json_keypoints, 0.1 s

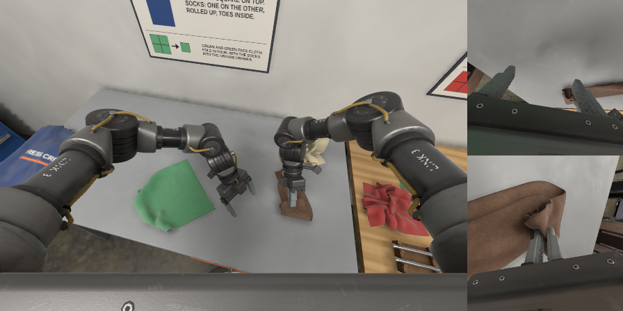R 412 -219 856, -56 -9 -82, -81 -13 57, 8. L 401 -36 878, -33 -38 -86, 74 -67 1, 100. Base. Head 0 54. Camera 123 0 1561, 58 0 -81, 0 -100 0
{"right": {"points": [479.0, -208.7, 954.6, 423.1, -217.3, 847.7, 400.0, -220.9, 863.9]}, "left": {"points": [440.5, 9.4, 982.1, 445.1, -75.7, 878.7, 356.3, 4.3, 878.0]}, "base": [0.0, 0.0, 0.000], "head": [0.001, 0.950]}

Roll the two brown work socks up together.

{"right": {"points": [488.9, -208.0, 951.6, 428.1, -217.4, 847.8, 408.0, -220.4, 863.0]}, "left": {"points": [440.4, 9.2, 982.1, 445.0, -76.0, 878.7, 356.2, 4.0, 878.0]}, "head": [0.002, 0.949]}
